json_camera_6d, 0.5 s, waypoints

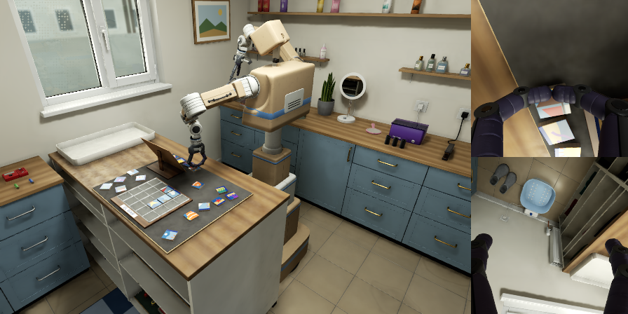R -7 -554 1942, -27 80 54, -32 45 -83, 126, tips 0 -74 146, 0 74 147. L -208 54 1566, 0 88 48, -82 27 -50, 0, tips 0 11 130, 0 -5 131. Base. Camera 1675, 0 -88 -47
{"right": {"position": [-0.007, -0.554, 1.942], "rotation": [0.906, 0.401, -0.135, -0.323, 0.448, -0.833], "gripper": 0.126, "thumb": [0.000, -0.074, 0.146], "index": [0.000, 0.074, 0.147]}, "left": {"position": [-0.208, 0.054, 1.566], "rotation": [0.566, 0.391, -0.726, -0.824, 0.271, -0.497], "gripper": 0.000, "thumb": [0.000, 0.011, 0.130], "index": [0.000, -0.005, 0.131]}, "base": [0.000, 0.000, 0.000]}

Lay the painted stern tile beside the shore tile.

{"right": {"position": [-0.007, -0.555, 1.942], "rotation": [0.906, 0.401, -0.135, -0.323, 0.448, -0.834], "gripper": 0.126, "thumb": [0.000, -0.074, 0.146], "index": [0.000, 0.074, 0.147]}, "left": {"position": [-0.233, 0.041, 1.597], "rotation": [0.715, 0.323, -0.620, -0.699, 0.339, -0.630], "gripper": 0.053, "thumb": [0.000, 0.034, 0.133], "index": [0.000, -0.034, 0.134]}, "base": [0.000, 0.000, 0.000]}
